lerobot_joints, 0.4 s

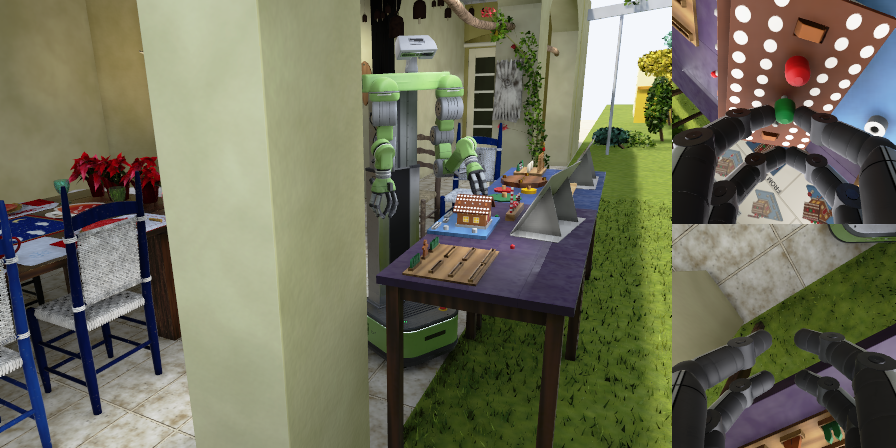R joints 38 -19 83 49 120 148 -8, 404 -446 927, 0 0 -100, 0 100 0, 16, tips 18 -16 146, 18 16 147, -18 16 147, -18 -16 146. L joints -22 -33 36 122 146 102 134, 441 61 941, 61 -21 -76, -60 50 -62, 11, tips 18 14 146, 18 -14 146, -18 -4 146, -18 8 146. Torso joints 708. Base. Camera 1990 -1605 1447, -83 49 -27, 52 86 -4
{"right_j1.pos": 37.5, "right_j2.pos": -19.1, "right_j3.pos": 82.8, "right_j4.pos": 49.2, "right_j5.pos": 119.9, "right_j6.pos": 148.1, "right_j7.pos": -7.8, "right_grip.pos": 13, "right_thumb_x.pos": 18.3, "right_thumb_y.pos": -16.1, "right_thumb_z.pos": 146.2, "right_index_x.pos": 18.4, "right_index_y.pos": 15.8, "right_index_z.pos": 146.6, "right_middle_x.pos": -18.4, "right_middle_y.pos": 16.3, "right_middle_z.pos": 146.6, "right_ring_x.pos": -18.4, "right_ring_y.pos": -16.1, "right_ring_z.pos": 146.3, "left_j1.pos": -21.9, "left_j2.pos": -33.4, "left_j3.pos": 36.4, "left_j4.pos": 122.0, "left_j5.pos": 146.2, "left_j6.pos": 102.4, "left_j7.pos": 134.3, "left_grip.pos": 9, "left_thumb_x.pos": 18.3, "left_thumb_y.pos": 13.8, "left_thumb_z.pos": 145.8, "left_index_x.pos": 18.4, "left_index_y.pos": -13.7, "left_index_z.pos": 146.0, "left_middle_x.pos": -18.4, "left_middle_y.pos": -3.8, "left_middle_z.pos": 146.3, "left_ring_x.pos": -18.4, "left_ring_y.pos": 7.5, "left_ring_z.pos": 146.2, "t1.pos": 708.2, "forward.pos": 0.0, "left.pos": 0.0, "turn_left.pos": 0.0}

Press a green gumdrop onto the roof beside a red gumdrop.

{"right_j1.pos": 37.5, "right_j2.pos": -19.1, "right_j3.pos": 82.8, "right_j4.pos": 49.2, "right_j5.pos": 119.9, "right_j6.pos": 148.1, "right_j7.pos": -7.8, "right_grip.pos": 13, "right_thumb_x.pos": 18.3, "right_thumb_y.pos": -16.4, "right_thumb_z.pos": 146.1, "right_index_x.pos": 18.4, "right_index_y.pos": 16.4, "right_index_z.pos": 146.8, "right_middle_x.pos": -18.4, "right_middle_y.pos": 16.2, "right_middle_z.pos": 146.6, "right_ring_x.pos": -18.4, "right_ring_y.pos": -16.4, "right_ring_z.pos": 146.1, "left_j1.pos": -22.6, "left_j2.pos": -32.6, "left_j3.pos": 35.5, "left_j4.pos": 121.1, "left_j5.pos": 146.4, "left_j6.pos": 101.1, "left_j7.pos": 135.6, "left_grip.pos": 0, "left_thumb_x.pos": 18.3, "left_thumb_y.pos": 8.2, "left_thumb_z.pos": 143.6, "left_index_x.pos": 18.4, "left_index_y.pos": -5.0, "left_index_z.pos": 142.6, "left_middle_x.pos": -18.4, "left_middle_y.pos": 6.5, "left_middle_z.pos": 141.1, "left_ring_x.pos": -18.4, "left_ring_y.pos": -2.2, "left_ring_z.pos": 141.8, "t1.pos": 708.2, "forward.pos": 0.0, "left.pos": -0.1, "turn_left.pos": 0.0}
